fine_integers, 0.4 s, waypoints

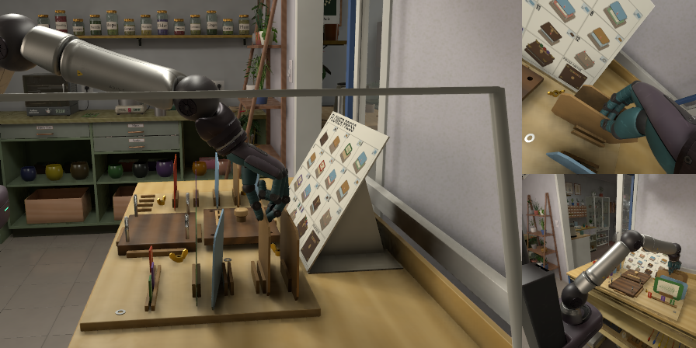R 719 -247 139, 0 0 -100, 100 -1 0, 0, tips 15 40 125, 24 55 125, 7 54 126, -10 40 61, -21 40 55. Base. Camera 615 -1172 427, 10 97 -23, 99 -11 -1
71917,-24699,13885,-22266,-22128,14,0,1481,4010,12464,2403,5473,12539,671,5443,12574,-953,4032,6084,-2085,3994,5516,0,0,0

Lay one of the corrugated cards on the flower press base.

72018,-22487,19774,-22048,-22118,267,0,1580,5203,12055,2261,4978,12368,545,4788,12249,-952,4077,5741,-2112,4065,5227,1,-1,0
